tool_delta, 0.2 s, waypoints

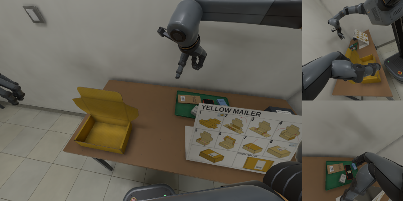R 157 288 426, 0 100 0, 80 0 61, 96, tips 16 -12 122, 29 106 123, 6 106 125, -13 40 70. L -474 290 252, 16 99 3, -96 16 -24, 33, tips 89 -17 100, 25 -63 125, 6 -71 126, -13 -51 118. Base. Head -7 49. Camera 1377, 0 75 66, 100 0 0

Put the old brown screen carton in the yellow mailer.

R500500500t500500500i500499501m500500500r500500497 L500500500t500500501i500500500m500500500r500500500 B500500500
